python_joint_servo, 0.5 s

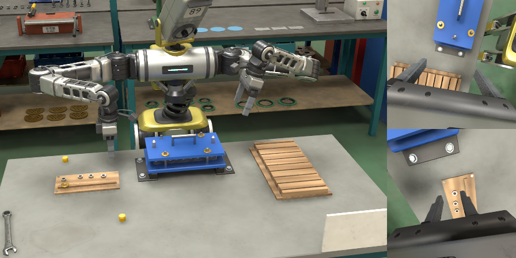R joints 95 69 -93 125 92 -91 -35, 354 -267 110, 0 0 -100, 100 1 0, 40. L joints 84 67 -54 128 116 -98 -23, 312 203 233, 1 -31 -95, -100 -1 0, 110. Torso joints 402. Base. Camera 1961 -243 1002, -88 14 -45, 16 99 1
right.servo_j([1.653, 1.203, -1.618, 2.173, 1.612, -1.581, -0.609])
right.gripper.move(0.040)
left.servo_j([1.460, 1.177, -0.936, 2.233, 2.018, -1.718, -0.408])
left.gripper.move(0.110)
torso.move(0.402)
base.move(0.000, 0.000, 0.000)

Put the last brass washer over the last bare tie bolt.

right.servo_j([1.543, 1.358, -1.633, 1.891, 1.535, -1.490, -1.053])
